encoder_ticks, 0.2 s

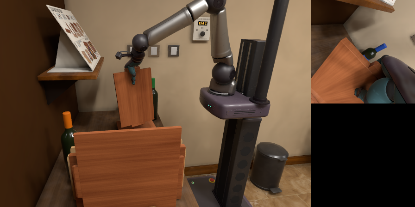R joints -27 24 -29 99 -32 55 81, 523 -81 351, -14 -7 -99, 41 -91 1, 7, tips 17 37 124, 20 60 125, 4 57 125, -12 55 121, -28 56 109. Torso joints 734. Base. Camera 584 945 631, -17 -92 -37, -99 17 2
1738,2319,1715,3175,1682,2679,2972,7,17,37,124,20,60,125,4,57,125,-12,55,121,-28,56,109,734,0,0,2048

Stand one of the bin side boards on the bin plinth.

1797,2356,1679,3169,1668,2644,2962,0,14,77,100,20,34,113,5,45,118,-12,50,119,-27,56,109,734,0,0,2048
